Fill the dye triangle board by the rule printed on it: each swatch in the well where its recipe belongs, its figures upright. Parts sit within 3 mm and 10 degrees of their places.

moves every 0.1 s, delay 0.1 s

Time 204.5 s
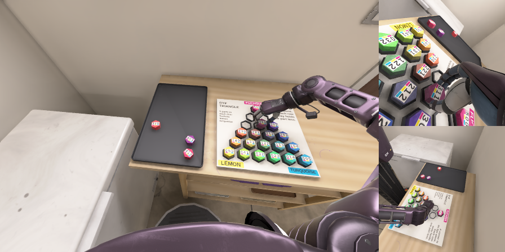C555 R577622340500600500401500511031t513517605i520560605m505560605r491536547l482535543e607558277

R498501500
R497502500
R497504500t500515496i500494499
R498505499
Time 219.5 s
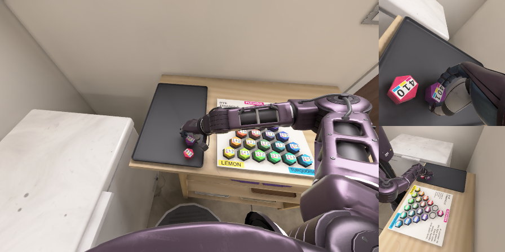C555 R501629322500600500417500556040t513513604i520566605m505566605r492534555l483533550e585565301

hold
Rt500511500i500488500m500489500
Rt500504500i500498500m500499500l500500499
Rt500509498i500496499m500496499r500500498l500500498
Rt501514497i499496498m500496498
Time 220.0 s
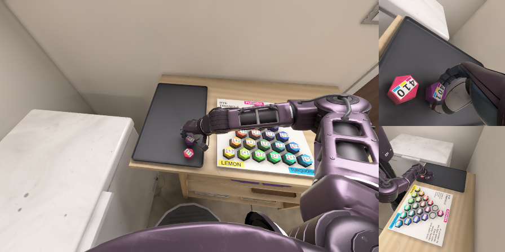C555 R501629322500600500417500556034t513516605i520562606m506563605r492534555l482533550e585565301

R499495499t501512498i499494499r500500497l500500498
R499486499t501512498i499493499m499493499l501500498
R505476501500499500500i499492499r500500498e508479498
R516469505500497500500r500500498l501500498
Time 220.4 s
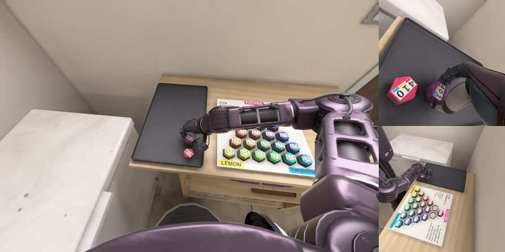C555 R501625322500600500417500556031t513518604i520562605m505562605r492534552l483533547e586562301

R531472510500494500500t501512497r500500498l500500498
R545482514500492499500
R554491518500491499500t501513497m500494498r499500498l500500498
R555496519500491500500
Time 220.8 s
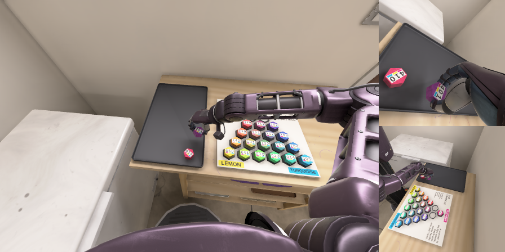C555 R515617327500600500413500549031t513518604i520561605m505562605r492534550l483533545e597552292

R555499519500491500500
R556500519500491500500r500501499l500501499
R556500519500490500500
R555499518500490500500
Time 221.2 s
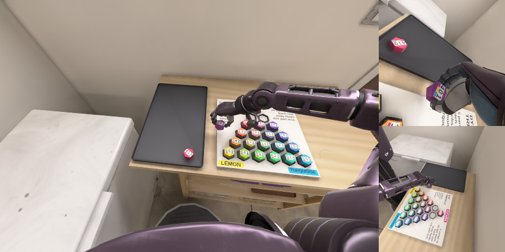C555 R535616334500600500408500540031t513518604i519561605m505561605r492534549l482533544e603551284

R555499518500490499500
R555499518500490499500t500513497r500501499l500501499
R555500519500490499500e498503503
R555501519500490500500e494502508
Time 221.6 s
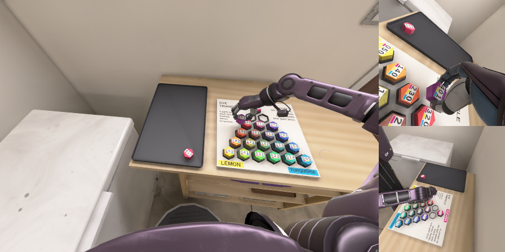C555 R560616342500600500403500526031t512518604i519561605m505562605r492535548l482534543e605555280

R553502518501491499500
R551506517501491499500
R541511514500493499500
R525515509500495499500
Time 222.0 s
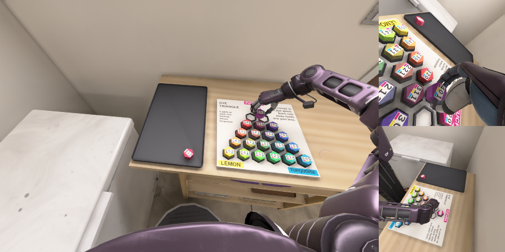C555 R581618349499600500401499514031t512518604i519561605m505562605r492535547l482535543e601558286

R510514504
R503508500
hold
hold
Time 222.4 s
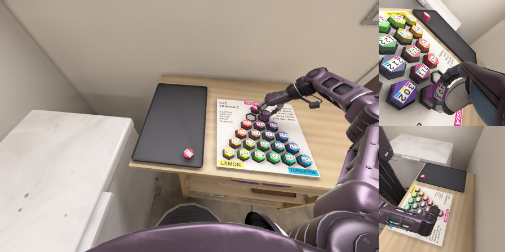C555 R586622351499600500401499511031t512518604i519561605m505562605r492535547l482535543e598560289

hold
R499503499
R499506499
R498507499
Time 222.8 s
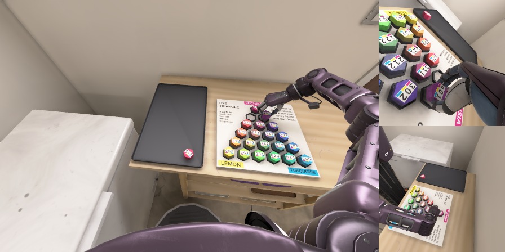C555 R586624351500600500401500511031t512518604i519561605m505562605r492535547l482535543e598561289

R499507499
R499507499
R499506499
hold
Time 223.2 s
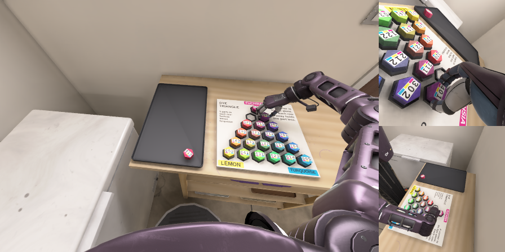C555 R586627351500600500401500511031t512518604i519561605m505562605r492535547l482535543e597563290

R499501499
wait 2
Rt501510498i500495499m500495498r500501500
Rt500503500i500498500m500498500r500501500
Rt500499500i500501500m500501500r500499500
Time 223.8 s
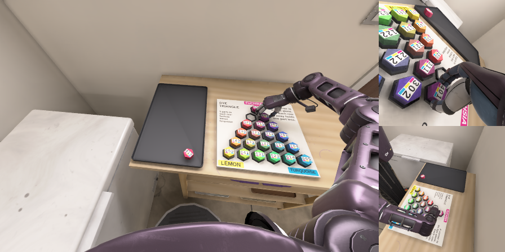C555 R586627351500600500401500511031t512518604i520562605m505562605r492536547l482535543e597563290

Rt500497500i500503500m500503500r500499500
Rt500497500i500504500m500504500
hold
Ri500501500r500500501l500500501
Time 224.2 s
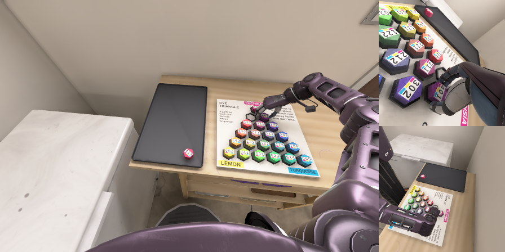C555 R586627351500600500401500511039t512514604i520565605m505566605r492535547l482535543e597563290

Rr500500503l500499502
R498498499t501499500r500499503
R498490499r500499506l501499505
R497481499l500500503
R487473498500502500500l500500502e509482493
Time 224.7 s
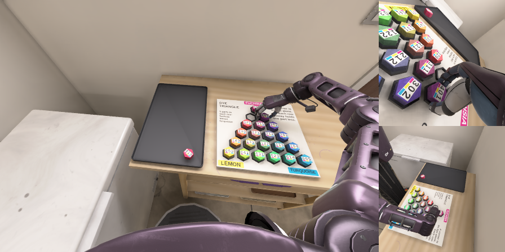C555 R585625351500600500401500511040t513513604i520565605m505566605r492534552l482533546e598561289

R474472496500505500500i500501500r500500502l500500501e513482487
R459479493500508500500l501499503e513484486
R448488491500510500500
R442494490500511501500l500500501
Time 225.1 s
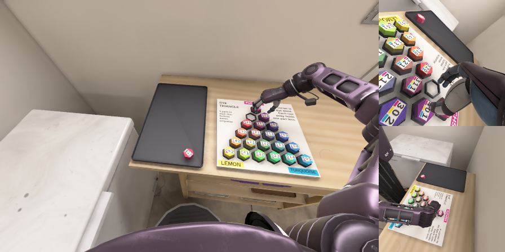C555 R574616350501600500402500519040t513513604i520566605m505566605r492534555l482533549e603555284

R441499488500511501500
R441499485500511501500
R443500482500511500500l500500501e499492503
R444499479500511500500e496489506
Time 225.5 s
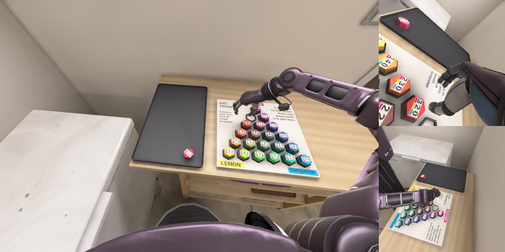C555 R552616345500600500406500533040t513513604i520566605m505566605r492534555l482533549e603553283

R445499476500511501500
R447499472500511501500
R448500468500512501500
R451500465500512500500
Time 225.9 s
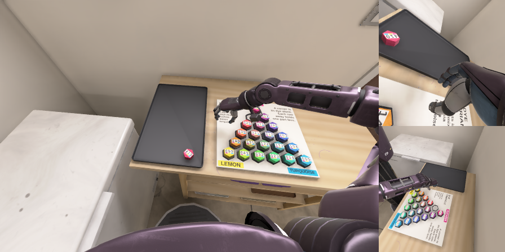C555 R531616335501600500412501547040t513513604i520566605m505566605r492534555l482533550e600549288

R453500463500511500500e485505517
R455501462500511500500e482511520
R457502461500512501500
R459504462500512501500
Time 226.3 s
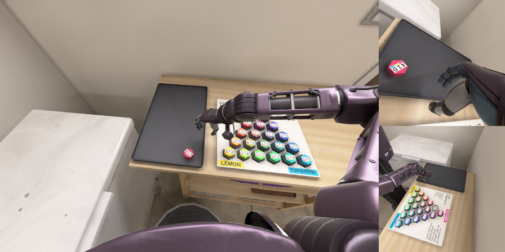C555 R513615321501600500420501559040t513513604i520566605m505566605r492534555l482533550e593552295

R464508464500510501500
R474513474500507501500
R484515484500504500500
R493511492500502500500
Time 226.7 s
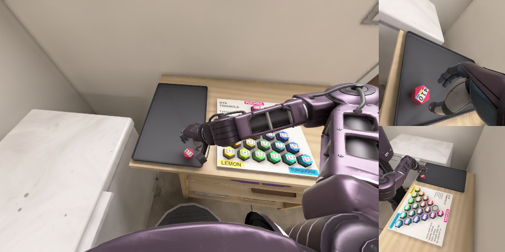C555 R501619308500600500428500569040t513513604i520566605m505566605r492534555l482533550e583562303

hold
hold
hold
hold
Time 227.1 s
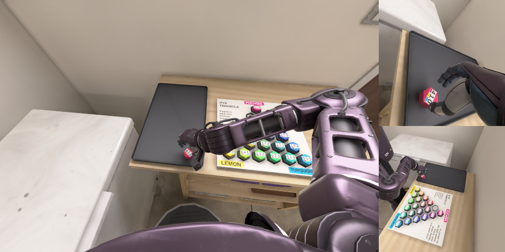C555 R500621307500600500428500570040t513513604i520566605m505566605r492534555l482533550e582563303

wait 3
R500500500
hold
hold
R499500499
hold
R499503499
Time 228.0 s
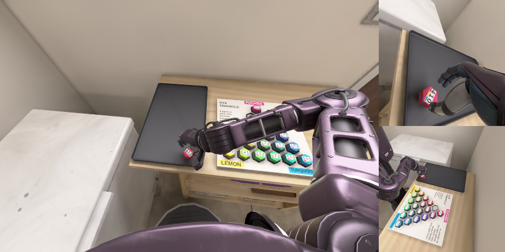C555 R500621307500600500428500570040t513513604i520566605m505566605r492534555l482533550e582563303

R499509499500499500500
R500514499500498500500
R500516500e500507498
R499514500
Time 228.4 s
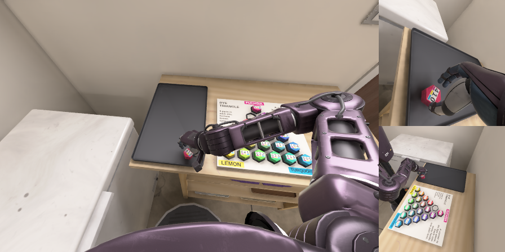C555 R500626307500600500427500568040t513513604i520566605m505566605r492534555l482533550e583566302

R498511499
R499507499
hold
hold
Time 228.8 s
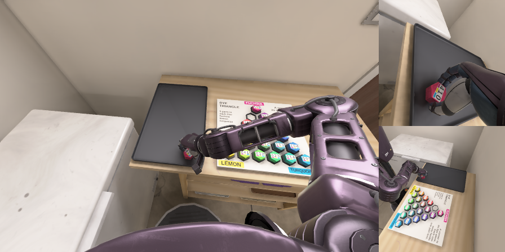C555 R500629307500600500427500568040t513513604i520566605m505566605r492534555l482533550e582568302

hold
Rt500506500i500494500m500495500
Rt500502500i500498500m500498500
Rt500507499i500497500m500498500r500500499l500500499
Rt501511498i500496499m500496499r500500497l500500498
